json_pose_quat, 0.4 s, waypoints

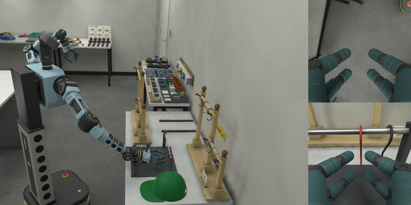R 393 -774 69, 79 -60 -17, -60 -80 -1, 15, tips 19 -16 131, 19 15 131, -19 16 131, -19 -15 131. L 373 268 453, 34 -7 -94, -92 21 -34, 25, tips 18 21 131, 19 -21 131, -19 -21 131, -19 20 131. Base. Camera -606 -1681 1060, 64 65 -42, 73 -69 5
{"right": {"position": [0.393, -0.774, 0.069], "rotation": [0.203, 0.724, -0.246, 0.612], "gripper": 0.015, "thumb": [0.019, -0.016, 0.131], "index": [0.019, 0.015, 0.131], "middle": [-0.019, 0.016, 0.131], "ring": [-0.019, -0.015, 0.131]}, "left": {"position": [0.373, 0.268, 0.453], "rotation": [0.110, -0.615, 0.769, -0.136], "gripper": 0.025, "thumb": [0.018, 0.021, 0.131], "index": [0.019, -0.021, 0.131], "middle": [-0.019, -0.021, 0.131], "ring": [-0.019, 0.020, 0.131]}, "base": [0.000, 0.000, 0.000]}

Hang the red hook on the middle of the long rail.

{"right": {"position": [0.416, -0.795, 0.064], "rotation": [0.206, 0.724, -0.250, 0.609], "ring": [-0.019, -0.016, 0.131]}, "left": {"rotation": [0.109, -0.615, 0.769, -0.137], "gripper": 0.026, "thumb": [0.018, 0.020, 0.131]}}
